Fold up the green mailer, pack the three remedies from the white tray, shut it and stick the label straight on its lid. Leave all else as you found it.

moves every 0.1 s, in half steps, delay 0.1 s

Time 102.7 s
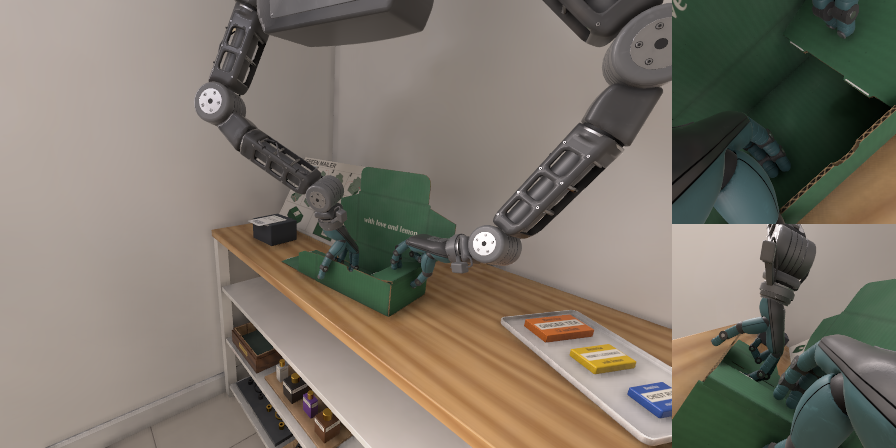C516 R542578429470589534441455567044t514513625i524572626m506572625r490541560e608468380 L501590446473594478425465444067t515503624i522422624m506419624r490459565e424487473

R490512505469490472500
R489512503470492470500r500500502
R489512503470492470500t500506499i500498500m500498499
R492508503476494479500t501507499r500500498
R497504500487496488500t501508500i499497500m500498500
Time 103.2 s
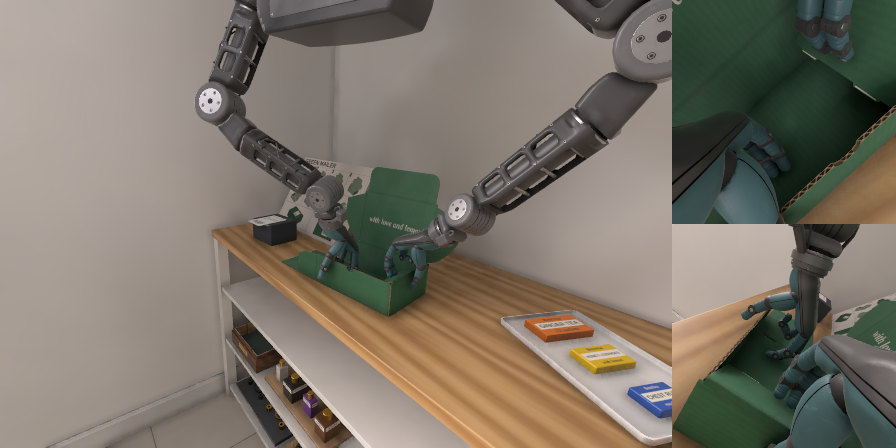C516 R541581430492599508428489569044t514513624i524572625m506571624r490541563e606467374 L501590446473594478425465444068t515503624i522421624m506419624r490459565e424487473

Rt502509500i499497500m500497500r500500497
Rt501507500r500501497
Rt501505500i500499500m500498500r500501498
Rt501506500m500497500r500500501
R500502497t501515498i500496499m500494498r500500501
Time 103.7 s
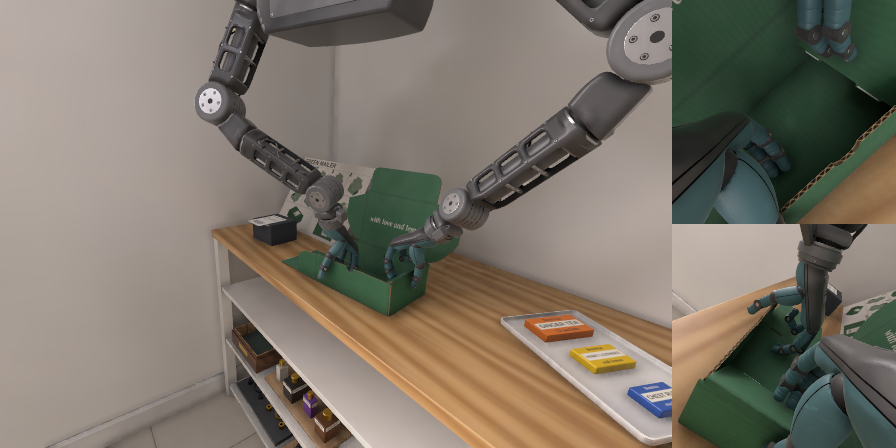C516 R541581430495600505427493568042t514514625i523570625m506571625r490542559e603467371 L501590446473594478425465444068t515503624i522421624m506419624r490459565e424487473

R503504494t502517498i500495499m499493498
R504504493501500501500t502519497i500494499m499491498
R505504494502500504500t502519497i499493499m499490498r500500499
R505506494502502504500t502519496i499492498m500489497
R507506493504502504500
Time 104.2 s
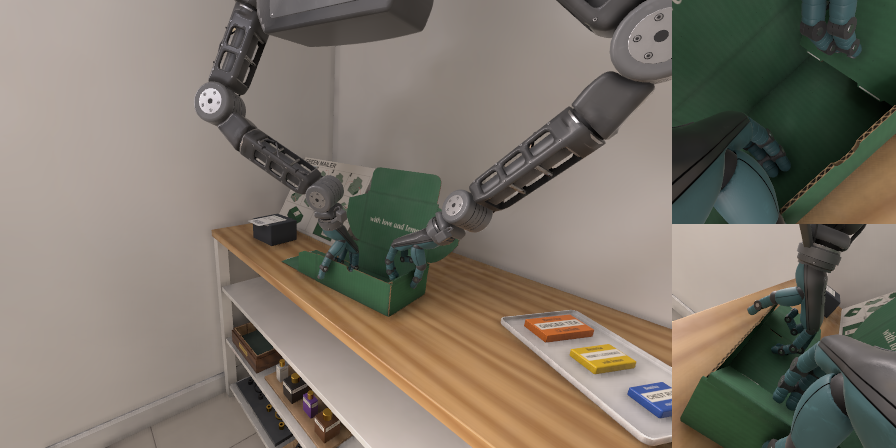C516 R542582429493600506427491568036t514517624i523567625m506570625r490542559e604467372 L501590446473594478425465444068t515503624i522421624m506419624r490459565e424487473

R507506490504500504500
R509508490504500504500
R511508488505500507500
R512508487506500508500t502515497m499488496r500501499
R512510487506500508500
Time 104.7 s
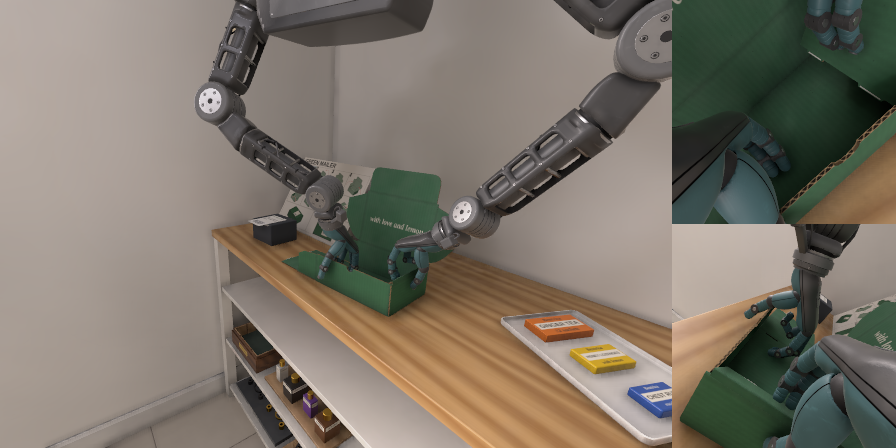C516 R542582429488599512429483568033t514521623i523568625m506570626r490542559e608466376 L501590446473594478425465444068t515503624i522421624m506419624r490459565e424487473

R513512485507500507500
R512514487
R511518488t502511499i499490498m500486495
R511520488
R511524488t502512498i499491498m500489496
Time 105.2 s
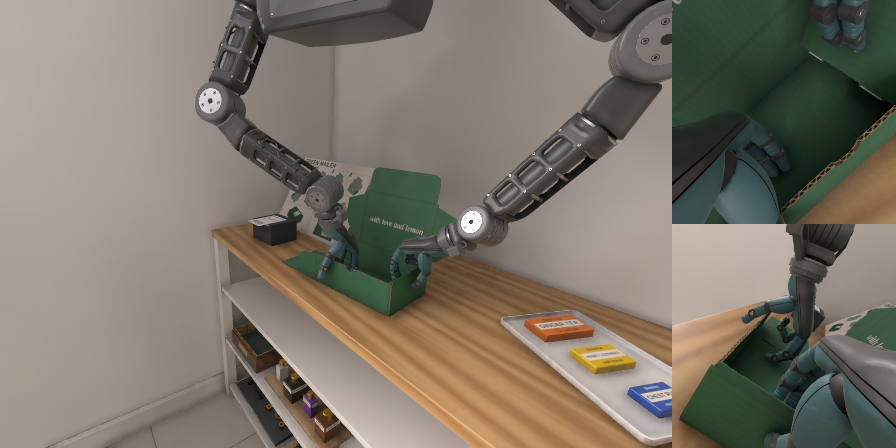C516 R543582428483597517430476567032t515523623i524569625m506570626r490543558e611466380 L501590446473594478425465444068t515503624i522421624m506419624r490459565e424487473

R511528485
R511530485
R511528485
hold
hold
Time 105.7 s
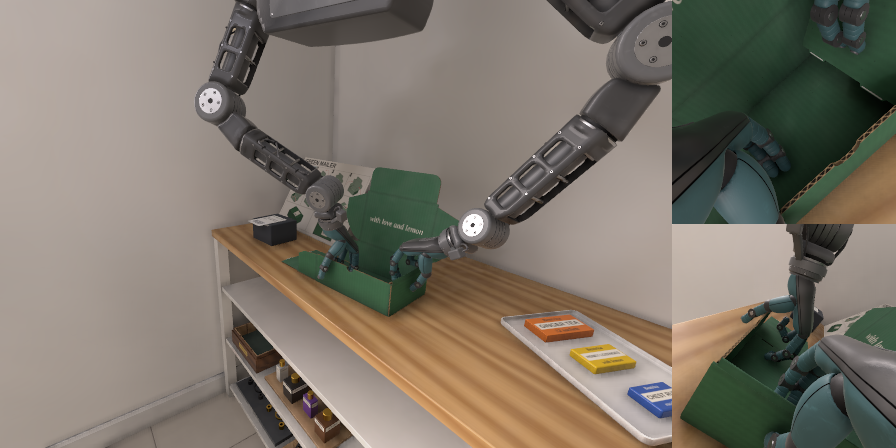C516 R543583428482597518430475567032t515524623i524570625m506571625r490543558e611467381 L501590446473594478425465444068t515503624i522421624m506419624r490459565e424487473

R508530488491498492500
R507532490488498489500
R505534491485500487500r500499501
R505536491486500485500
R505536491486498485500
R508536488486498485500
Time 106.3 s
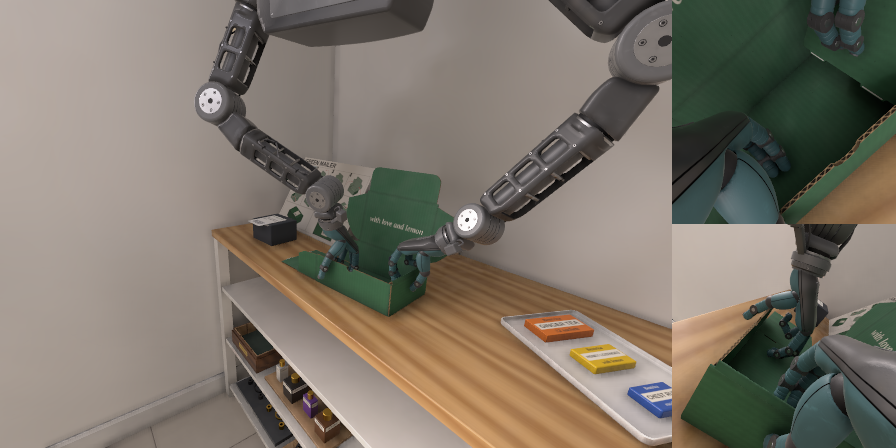C516 R543583429486598513429481568032t515522623i524568624m506570623r490542559e610467379 L501590446473594478425465444068t515503624i522421624m506419624r490459565e424487473

Rt501511498i499493499m500492500
Rt500506500i500496500m500495502r500500501
R511534485t500504500i500497500r500500502
hold
Rr500499502
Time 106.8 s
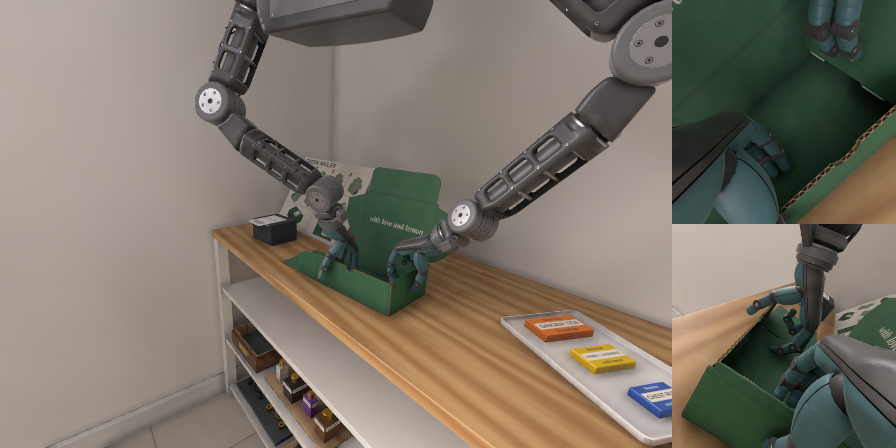C516 R542584429490599510428485568037t515519624i524570625m507572625r490542560e608467377 L501590446473594478425465444068t515503624i522421624m506419624r490459565e424487473

hold
hold
R509520490497500497500
R507510493501500501500
R504504496504500504500
R501500499504500504500e512500522
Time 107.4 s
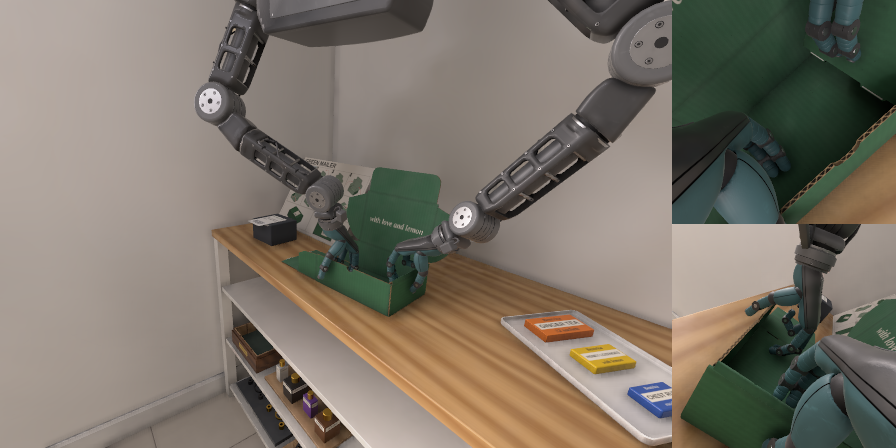C516 R542584429488598512429482568038t515518624i524570625m507572626r490541562e608467378 L501590446473594478425465444068t515503624i522421624m506419624r490459565e424487473

R501500499503500503500e509500517
Re503500508
hold
hold
Rt501508499i500497500m499495498
hold
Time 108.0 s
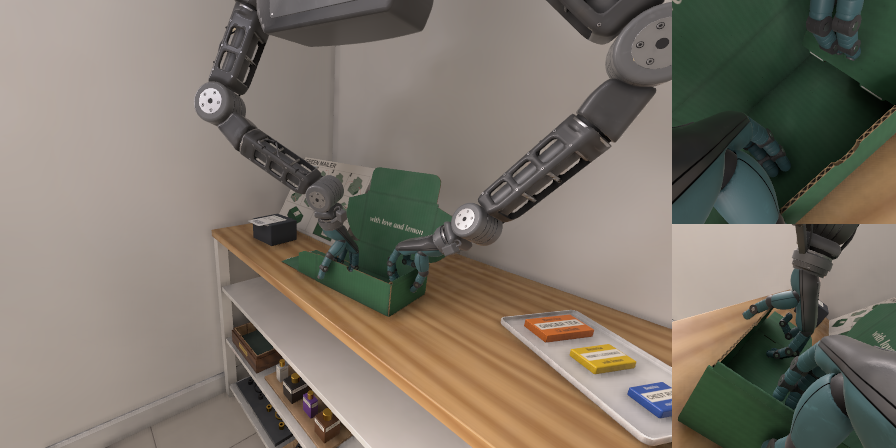C516 R542583429486598514429480568037t515517624i524569626m506570626r490541562e610467381 L501590446473594478425465444068t515503624i522421624m506419624r490459565e424487473

hold
R503510497497500497500t500508499
R503516497496500496500i499496499
R504522496494500495500
R505526494494500495500
R505524494493500493500t501507499
R505522494493500493500
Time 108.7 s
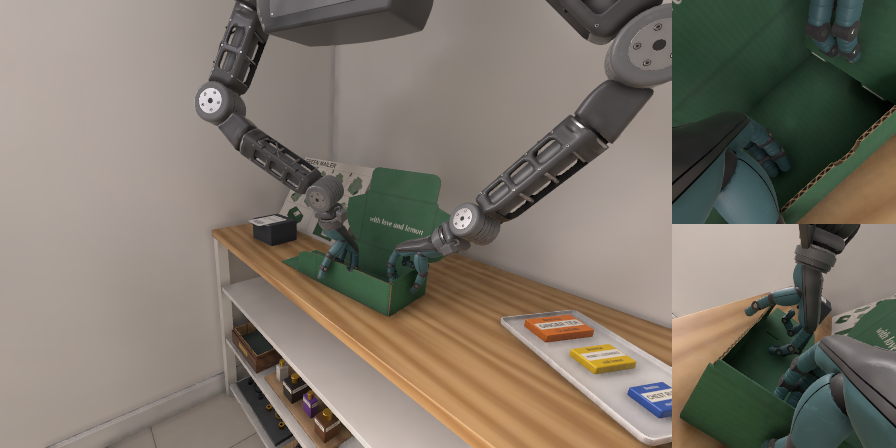C516 R542584429487598512429482568037t515518624i524569625m506570625r490541561e609468380 L501590446473594478425465444068t515503624i522421624m506419624r490459565e424487473

Rr500501500
Rr500500499
Rr500500499
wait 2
R509526490
R511530488
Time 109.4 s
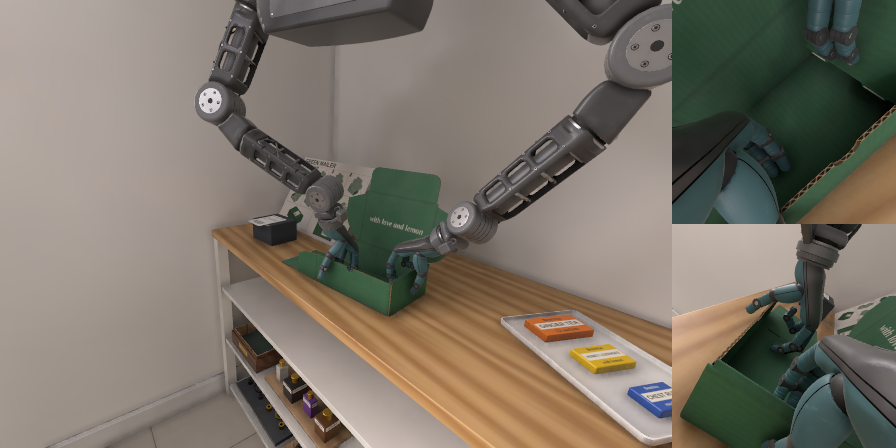C516 R542585429489599511429485568038t515517624i524569625m506571625r490541560e608468379 L501590446473594478425465444068t515503624i522421624m506419624r490459565e424487473

R511532488
R512532487r500500501
hold
hold
hold
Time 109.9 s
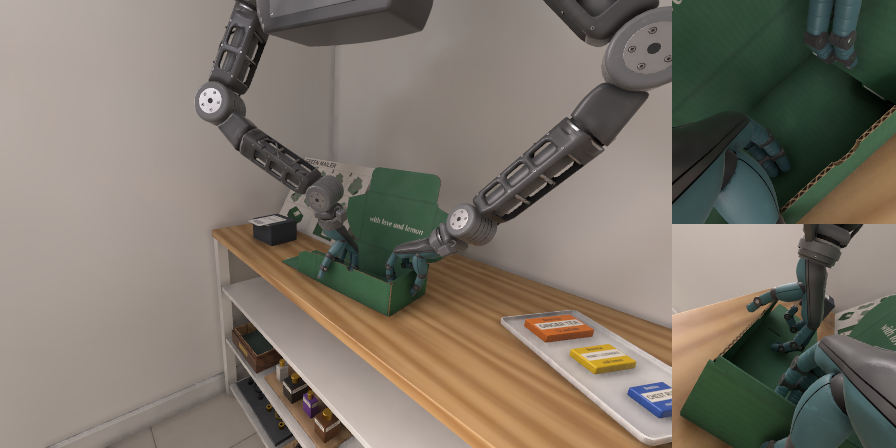C516 R542586430489599511429484568040t515516624i524570625m506572625r490543558e608469380 L501590446473594478425465444068t515503624i522421624m506419624r490459565e424487473

R509520490500500500500
R507510493503500503500r500498503
R504504496503500506500r500498504
R501500499503500506500m500493499
R501500499503500506500t500510499
Rt500512499
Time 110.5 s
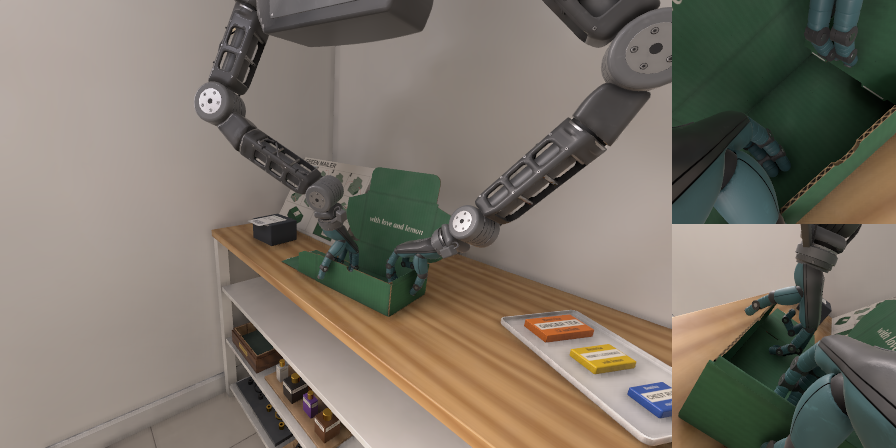C516 R542585430487598514429481567040t516515624i524570625m506571626r490542560e609469381 L501590446473594478425465444068t515503624i522421624m506419624r490459565e424487473

Rt500514498i500495499m500494498
hold
Rt500516498i499494499m500493498r500499500
Rt500517498i499493499
Rt501519497m500492497r500500499
R503508497500502500500i499493498
R503514497499502499500t501520496m500492497r500500498
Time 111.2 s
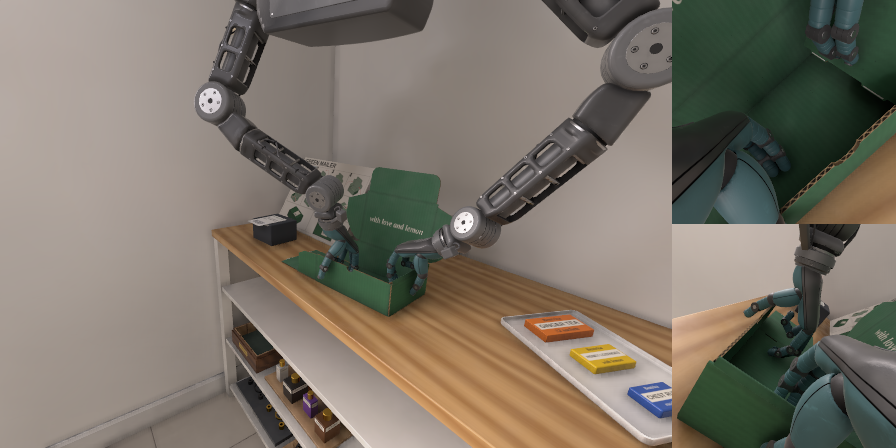C516 R542585430485598515429479567039t515515625i524568626m506569625r490542561e609468382 L501590446473594478425465444068t515503624i522421624m506419624r490459565e424487473

R504520496497500497500r500500498
R505526494496500496500t501517497i500495499m499494498r500500498
R505528494t500516498r500500498
R505526494496502496500t500514498
Rt500513499i499496500m500494500r500499499
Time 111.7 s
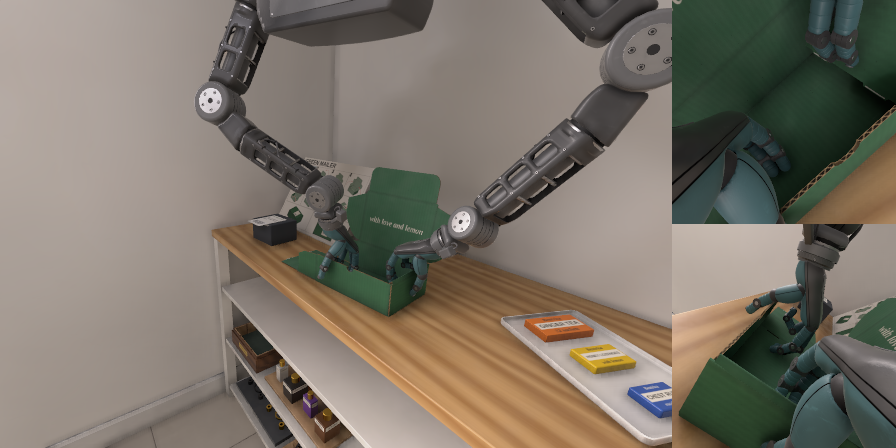C516 R542586430488598513429482568038t516515624i524568625m506569624r490544558e608469381 L501590446473594478425465444068t515503624i522421624m506419624r490459565e424487473

Rr500499499
Rt500513499m500494500
Rt500513499m500494499r500499499
Rt500513499i500496499
hold
Rt500513499
hold
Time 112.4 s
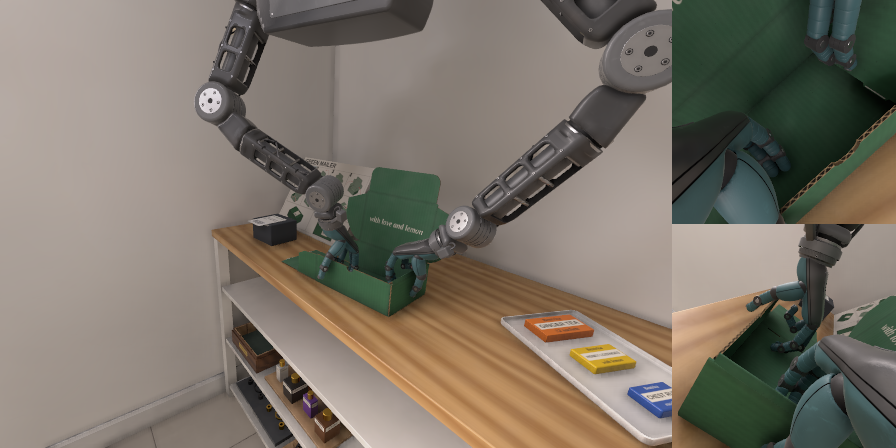C516 R542586430489599513429483568041t515514624i524568625m506569625r490544556e607469380 L501590446473594478425465444068t515503624i522421624m506419624r490459565e424487473

R509526490
R509530490
R511532488
R511534488
R512532487
hold
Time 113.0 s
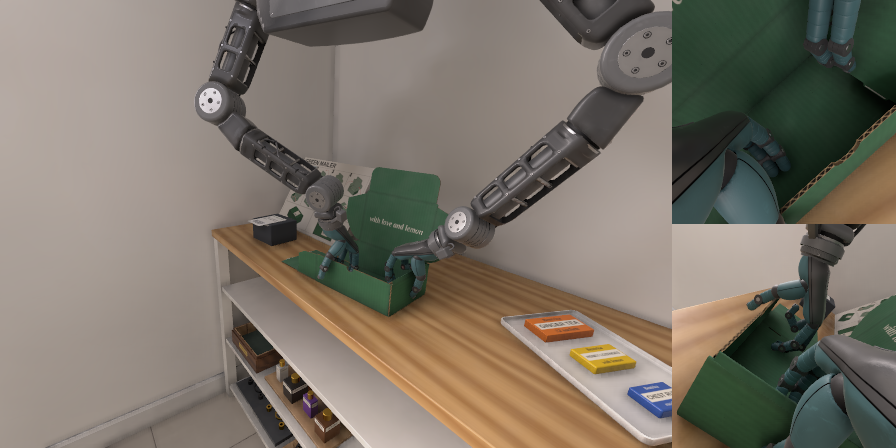C516 R541587431489599513428484567042t516512624i524568625m507569625r490544554e607470380 L501590446473594478425465444068t515503624i522421624m506419624r490459565e424487473

hold
R509520490500502503500t501522497i499493499m499491498r500499503
R507512493503500506500t502532493i498488497m499487496
R504504496506500508500t502536491i498486496m499484495r500499502
R501500499506500508500
R500500500r500499500
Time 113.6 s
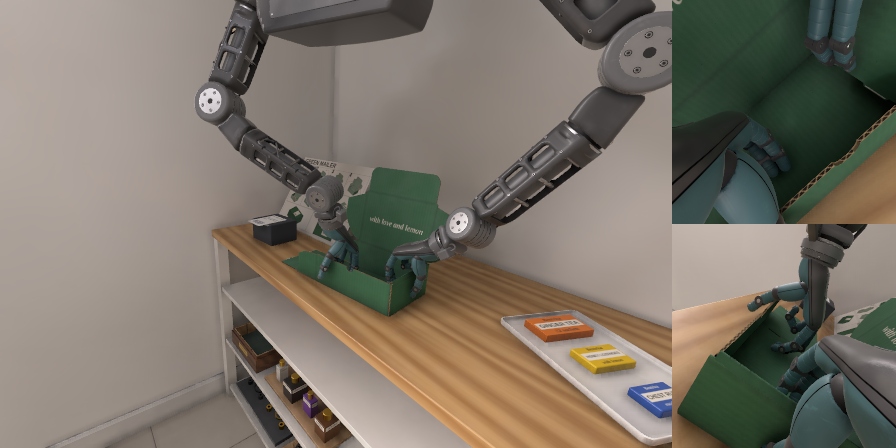C516 R541587430488598514428482567041t516513624i524568625m506569625r490544556e608470381 L501590446473594478425465444068t515503624i522421624m506419624r490459565e424487473

hold
hold
R503510500500502503500t502533492i499489497m500488495r500499500
R504516498499502499500t501529494i499491498m500490496
R506522497t501527495i499493498m500492497
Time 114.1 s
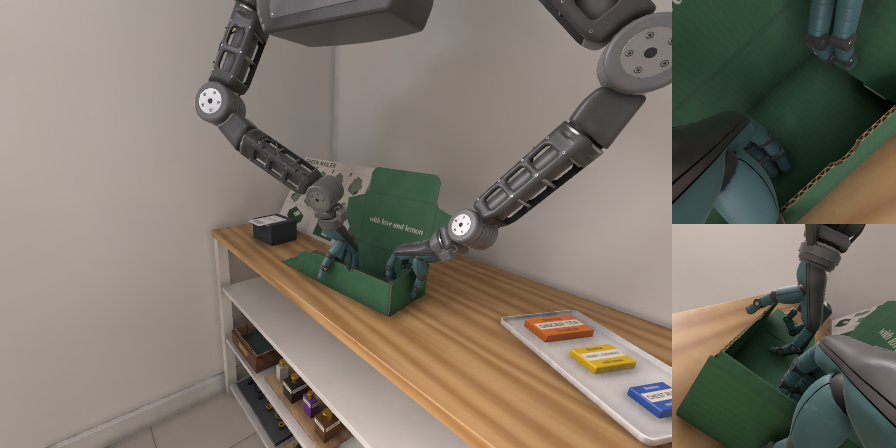C516 R541586431487598516428480566040t516512625i523566625m506567625r490544556e608470382 L501590446473594478425465444068t515503624i522421624m506419624r490459565e424487473

R505528494497502497500t501525496
R507528495496502499500t501523497i499494499m500493498
R505528494496502499500t500522497i499495499
Rt500521497m500494499
hold
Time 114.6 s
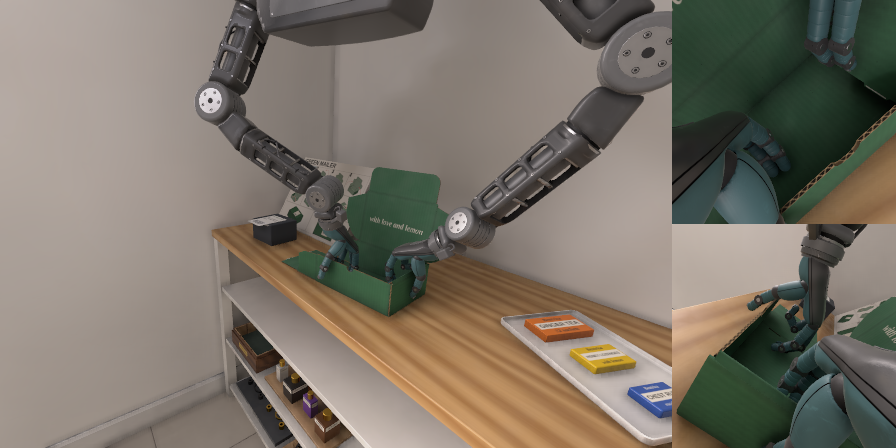C516 R541587431490599514428483567040t516512624i523566624m506567624r490543555e607470380 L501590446473594478425465444068t515503624i522421624m506419624r490459565e424487473

Rt500520497i500495499
hold
Rt500520498i499496500
hold
Rt500519498
R507528493
R508530491
R511532491
R512534489
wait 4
R508522491500500503500t501527496i499491498m499491498
R505512494503500506500t501536492i499487496m499487496
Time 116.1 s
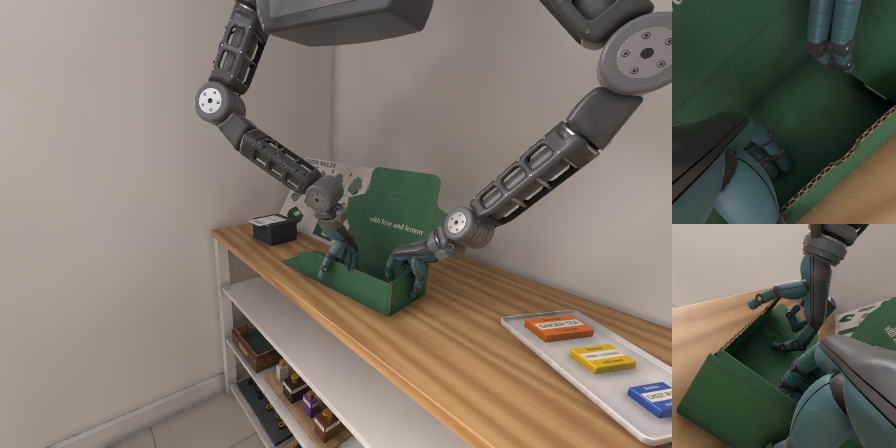C516 R541587431490599514427483567041t516512624i523567625m507568624r490543554e606470380 L501590446473594478425465444068t515503624i522421624m506419624r490459565e424487473

R503506497506500508500m499486496
R501500499506502508500t502536491m499486495
hold
R500502500
hold
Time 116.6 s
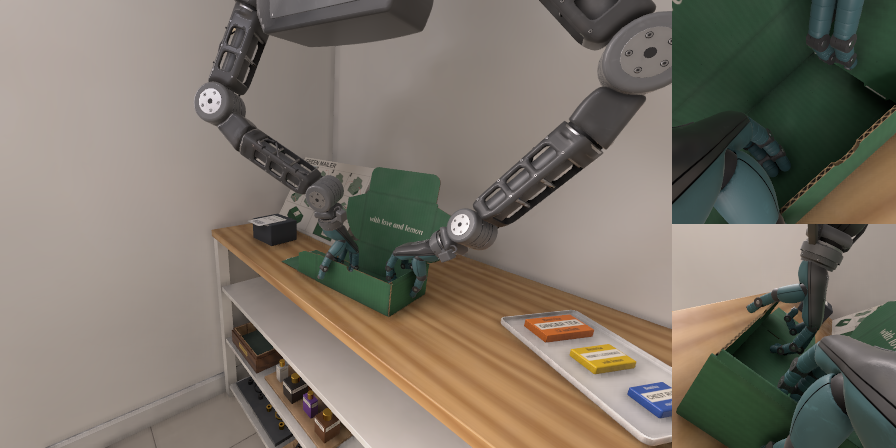C516 R541587431488598516428480566039t516513625i523566625m506567625r490544556e608470381 L501590446473594478425465444068t515503624i522421624m506419624r490459565e424487473

hold
R501510499501500501500t501530494i499492498m500491497
R503516497500500500500t500525496i499494499m500493498
R504524496499502499500t500522497i499496499m500495498
R504528496496502499500t500519497
R505528494496502499500t500518498i500497499m500496499
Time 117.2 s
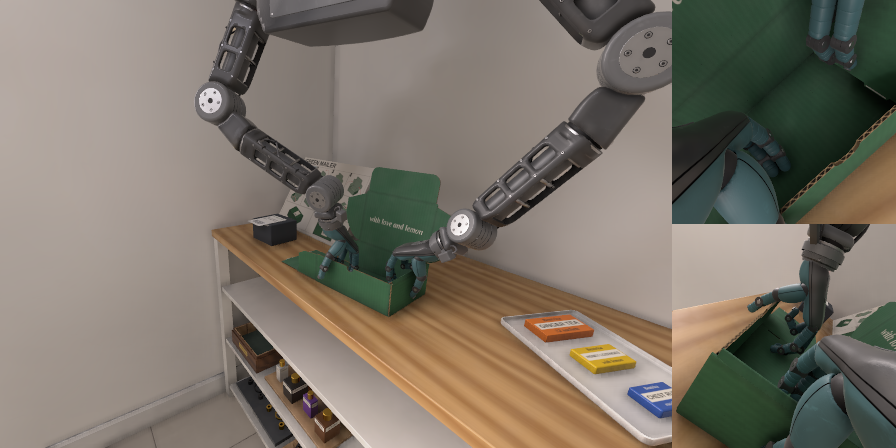C516 R541587431489598516427481566040t516512625i523566625m506566624r490544555e607470381 L501590446472594478425465444068t515503624i522421624m506419624r490459565e424487473

R505528494496502499500t499517498m500497500
Rt499516499i500498500
Rt499515499
Rt499514499i500498500
Rm500497500
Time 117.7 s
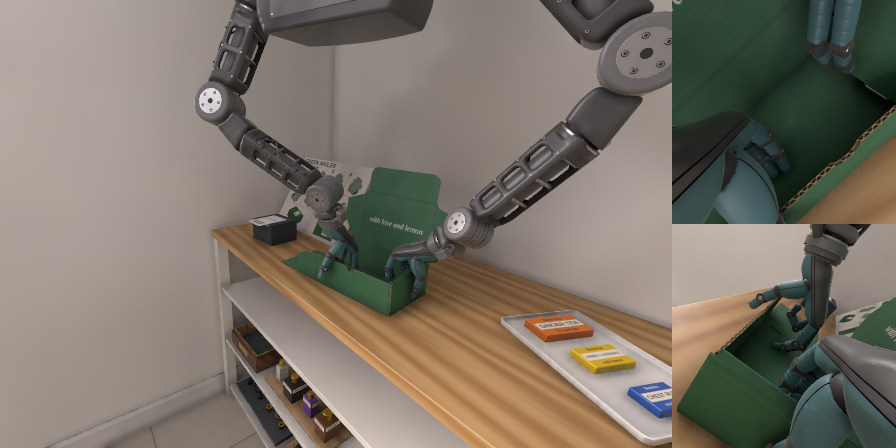C516 R541588431491599514427484566042t516511625i524567625m506568624r490543554e606470380 L501590446473594478425465444068t515503624i522421624m506419624r490459565e424487473

R507524493
hold
Rt499514499
R507526493r500499503
R508530491
R509532490
R511532488
R511532488
hold
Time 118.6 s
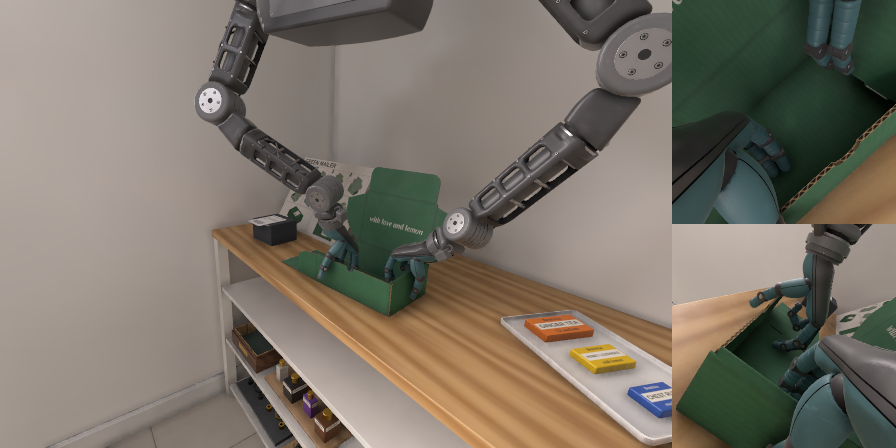C516 R541588431492599514427484566043t516511625i524568625m506568625r490543554e605471379 L501590446473594478425465444068t515503624i522421624m506419624r490459565e424487473

R511532488
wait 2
R509532490497502503500t500522497i499494499m500493498r500499504
R505532491t501532494i498489497m500488496
R504532493497502503500t501537491i498486496m499486495r500500503
R501530496t501537491
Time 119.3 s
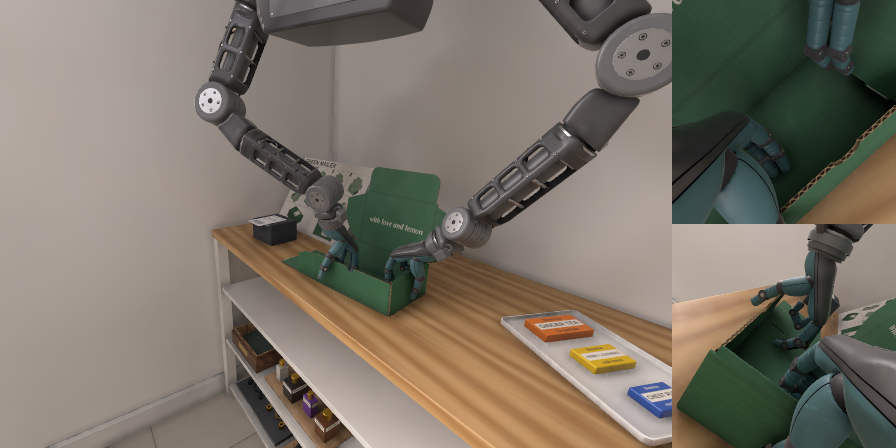C516 R541588431493599513426486566041t516511624i523567624m506568624r490543554e605471379 L501590446473594478425465444068t515503624i522421624m506419624r490459565e424487473

R500530497497502503500r500500502
R497530500
R496530502499502501500
R494528503
hold
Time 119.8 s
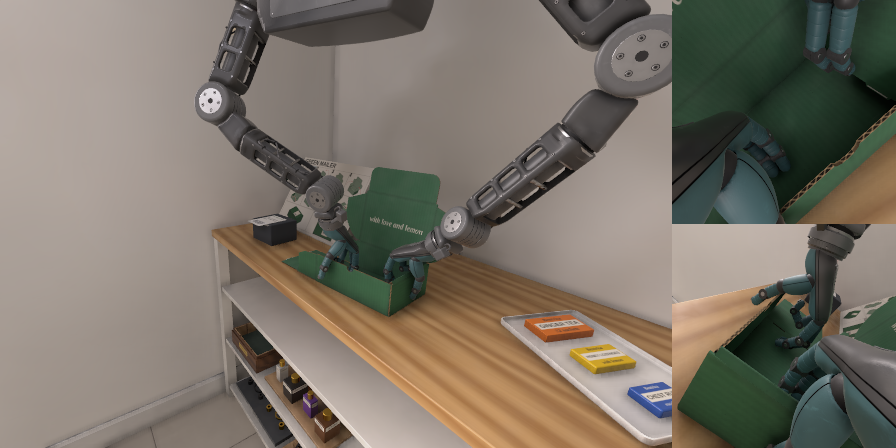C516 R541589431493599512427487567041t516511624i523566624m506567623r490544555e604471379 L501590446473594478425465444068t515503624i522421624m506419624r490459565e424487473

hold
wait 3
R497520503500500500500t501520498i499494499m500494499
R499512501t501500500i500499500m500499500
R500504500t500498500i500502500m500502500
R501496499t500497500i500504500m500504500
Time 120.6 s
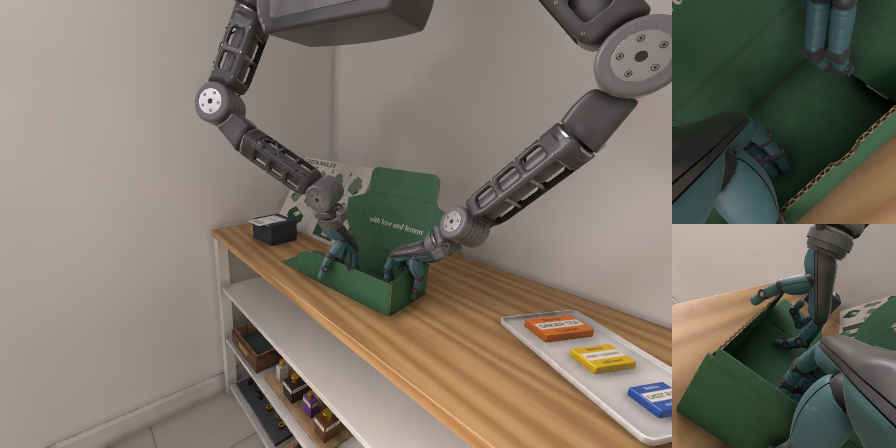C516 R541589431493599511427487567044t516508624i523566624m506567623r490543556e604471378 L501590446473594478425465444068t515503624i522421624m506419624r490459565e424487473

R504480493497500500500t500495500i500513501m500514501r500499502
R507466490494500497500t500497500i500516501m500516501r500499505
R508458485491502498500t500502500i500515500m501511501r500498506
R506456484491502498500t500506500i501509500m501503501r500498506
R506450487493502496500i501502500r500499505
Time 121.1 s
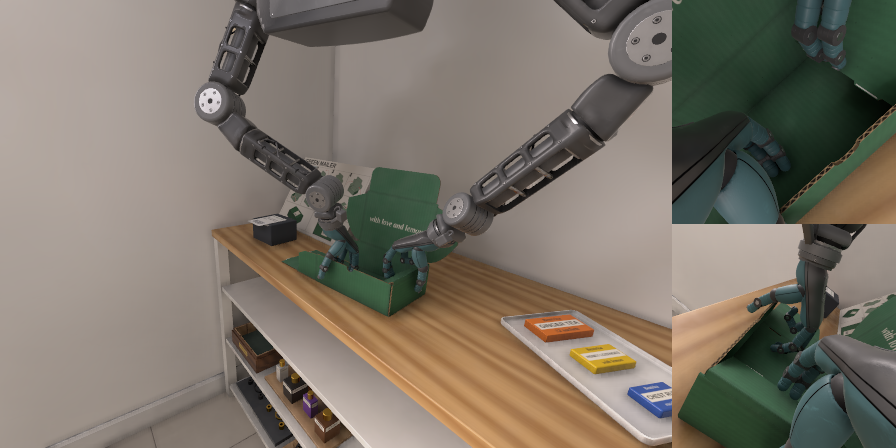C516 R542582429494600507427491568064t515506624i523586625m506584625r490541562e605467373 L501590446472594478425465444068t515503624i522421624m506419624r490459565e424487473

R505440488493500493500i500497500
R505428491491500492500t499502500i500495500e481456437
R512420489493500493500e490448445
R523412478499500499500m500501500e523426462
R534414466504500504500
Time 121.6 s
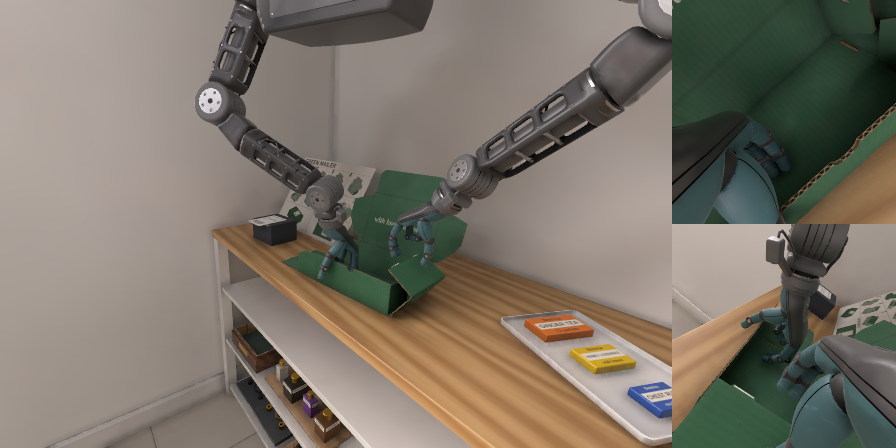C516 R544564427499600501427499569058t515510624i524583625m507582625r490541566e602457359 L501590446472594478425465444067t515502624i522421624m506419624r490459565e424487473

R534442466507500507500
R524476473508500510500
R517498481508500510500
R522502482507500507500
R520502478507500507500
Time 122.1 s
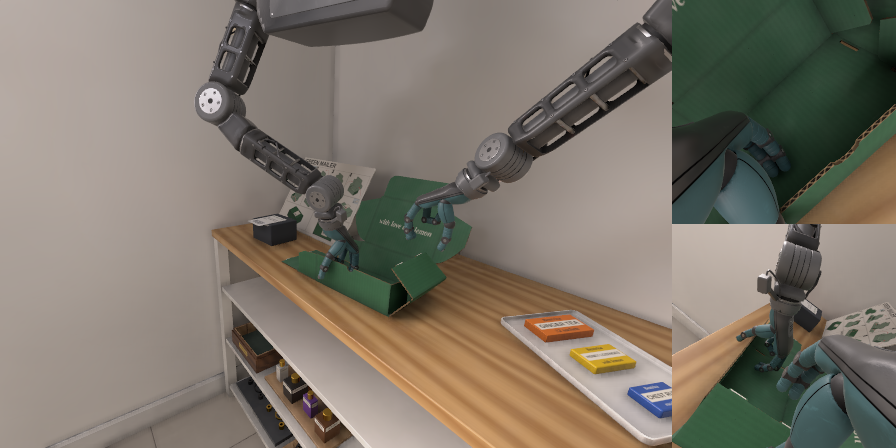C516 R551554420493599507427490568058t515511624i524583625m507583625r490541566e614441360 L501590446472594478425465444067t515502624i522421624m506419624r490459565e424487473

R521500476507500507500
R523500478508500510500
R528502472511502512500
R547510454517502520500
R559516440519506530500
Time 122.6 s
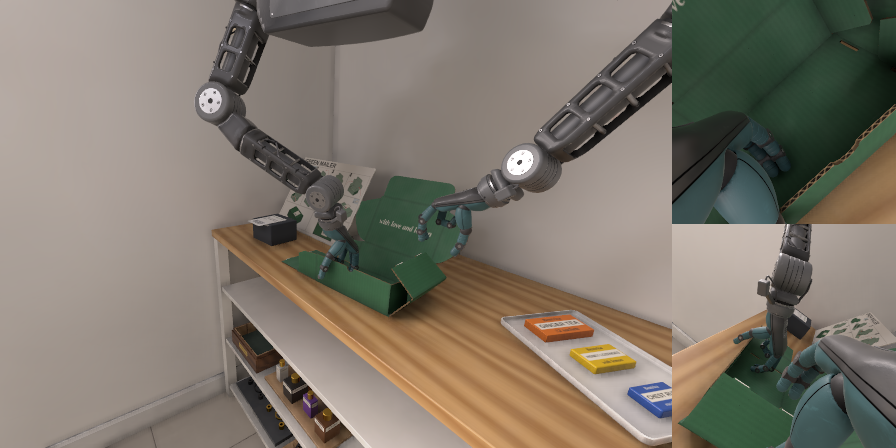C516 R557554415485598515429479568058t515511624i524583625m507583625r490541566e622437368 L501590446473594478425465444067t515502624i522421624m506419624r490459565e424487473

R564522447513512536500
R555528466503520535500
R546532485496524531500
R535532497487526529500
R529532504483528528500
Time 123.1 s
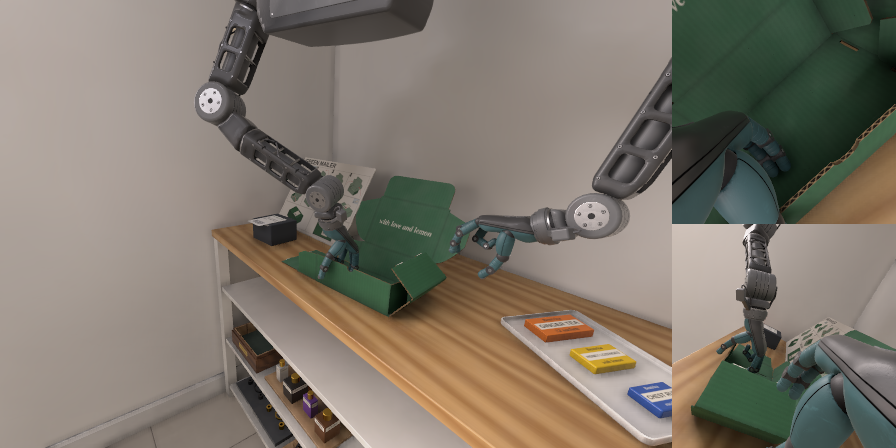C516 R570560406462589525449457574058t515511624i524583625m507583625r490541566e622441371 L501590446473594478425465444067t515502624i522421624m506419624r490459565e424487473

R523534510482528526500
R518534513484528526500
R514534518484528526500
R512532519482528526500
R511534523482526526500
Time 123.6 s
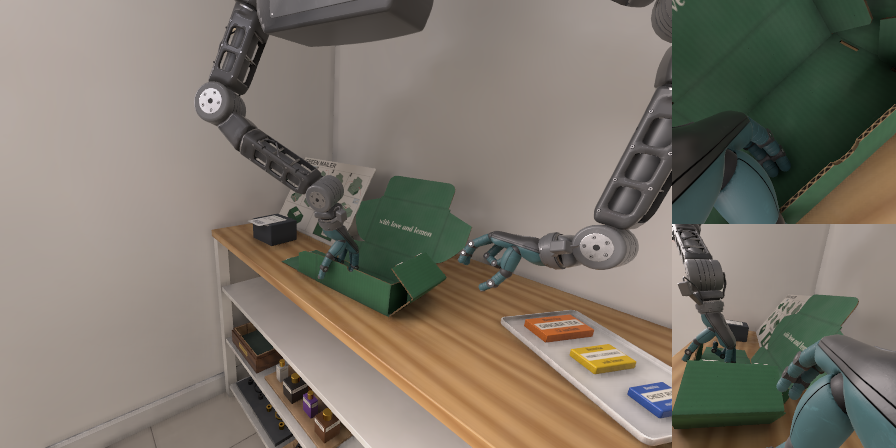C516 R575568409447581524479460589058t515511624i524583625m507583625r490541566e619452375 L501590446473594478425465444067t515502624i522421624m506419624r490459565e424487473

R508534524482526526500
R506534527483528525500
R506532524483528525500
R506534524483528528500
R504534525483528528500
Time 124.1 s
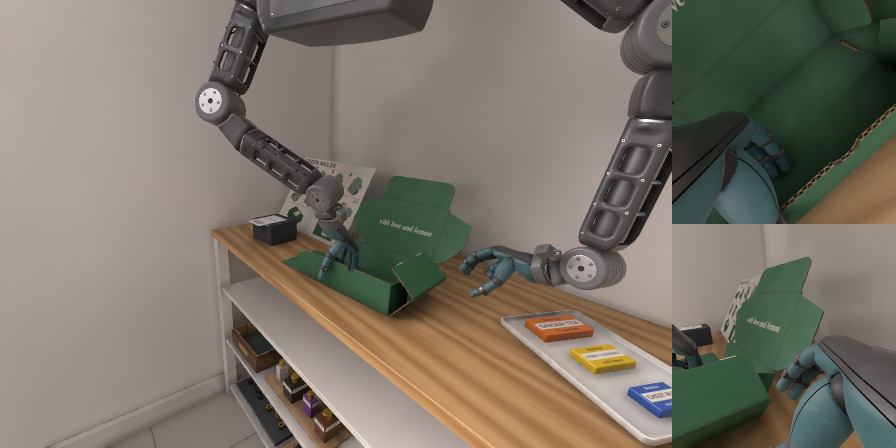C516 R576576416434571526509473596058t515511624i524583625m507583625r490541566e614462380 L501590446473594478425465444067t515502624i522421624m506419624r490459565e424487473

R504534525482526526500
R506532524483526525500
R506534524483528525500
R504534525482528526500
R503528521486522522500
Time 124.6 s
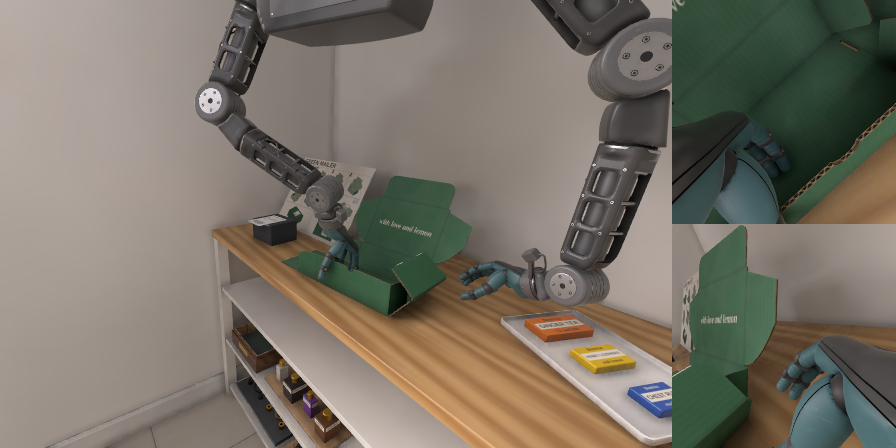C516 R577583423426559533536492593058t515511624i524583625m507583625r490541566e608471384 L501590446473594478425465444067t515502624i522421624m506419624r490459565e424487473

R502514510492512512500
R500504500
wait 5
R500500497
hold
hold
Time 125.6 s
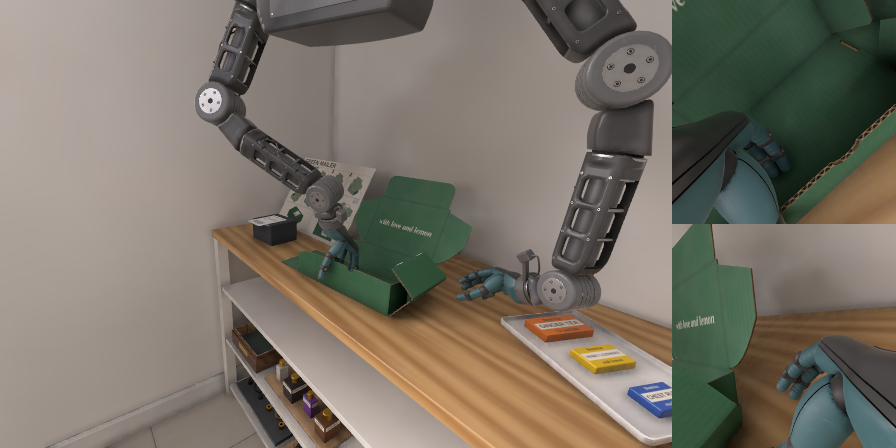C516 R577586425424555536543500590058t515511624i524583625m507583625r490541566e605475386 L501590446473594478425465444067t515502624i522421624m506419624r490459565e424487473

R489502512502500504500t500503500i500498500m500499500
R477504528503500506500t501508500i500496500m500497500r500500499
R470504540503500508500t500503500i500499500m500499500r500499500
R470502540503498508500t500499500m500499500r500500501
R471498536505498510500i500501500r500500501e493516526
R469496534506500514500
